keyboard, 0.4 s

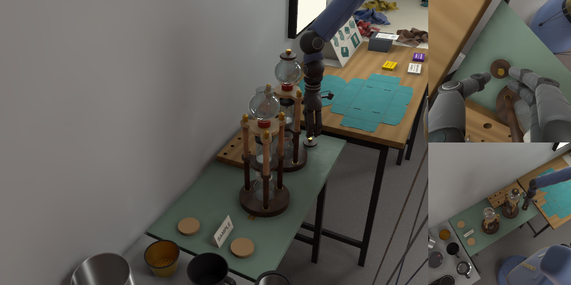R 330 916 1403, 0 100 -6, 7 -6 -100, 34, tips 0 -29 177, 15 28 178, -15 28 178. Base. Camera 946, -4 56 83, 100 7 0

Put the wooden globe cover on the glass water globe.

> d1 f29 s1 x15 thumb 0 5 0 index 0 -5 0 middle 0 -5 0
